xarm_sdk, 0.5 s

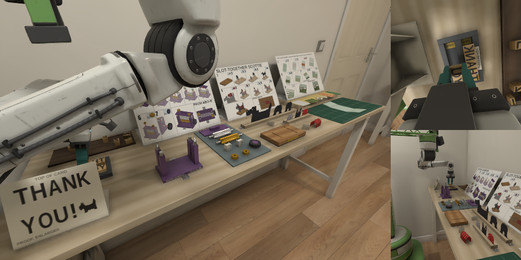R 610 248 71, 3 23 -97, 99 -12 0, 29. Base. Camera 9 172 414, 76 -46 -46, -54 -84 -4
arm.set_servo_cartesian([610.0, 247.9, 71.5, 179.9, -13.6, 83.4])
arm.set_gripper_position(261)
base.move(0.0, 0.0, 0.0)

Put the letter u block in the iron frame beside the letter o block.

arm.set_servo_cartesian([604.4, 251.0, 63.4, 180.0, -13.6, 86.2])
arm.set_gripper_position(188)
base.move(-0.1, 0.0, 0.0)
